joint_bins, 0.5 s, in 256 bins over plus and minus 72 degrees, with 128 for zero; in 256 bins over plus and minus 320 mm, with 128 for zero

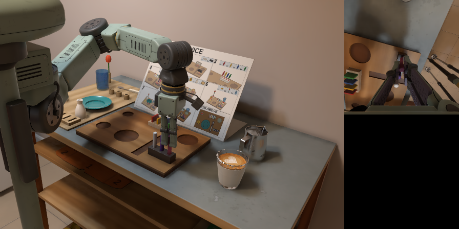R joints -25 108 74 128 67 91 -30, 485 -240 90, 1 0 -100, -97 -26 -1, 8. Torso joints 578. Base. Camera -167 -689 546, 74 51 -43, 59 -81 6

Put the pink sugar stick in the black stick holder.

128 127 130 129 130 127 128 13 128 128 128 128
